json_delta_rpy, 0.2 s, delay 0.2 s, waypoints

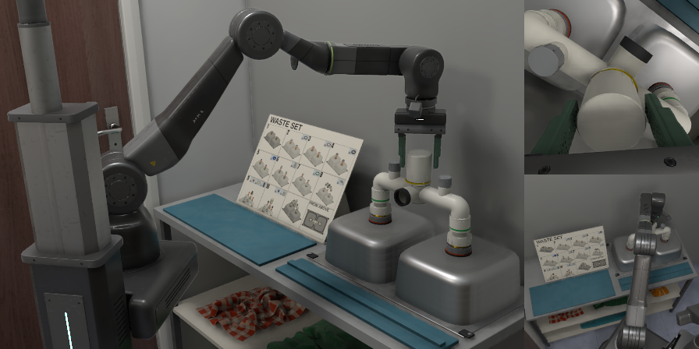R 311 -630 291, 0 0 -100, 3 100 0, 63. Base. Camera -1185 -648 781, 91 24 -33, 24 -97 -5

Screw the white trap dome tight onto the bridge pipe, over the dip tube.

{"arm": {"position": {"x": 0.4, "y": -0.1, "z": -0.4}, "rotation": {"roll": 0.1, "pitch": -0.1, "yaw": 54.7}}, "base": {"forward": 0.1, "left": 0.2, "turn_left": 0.0}}
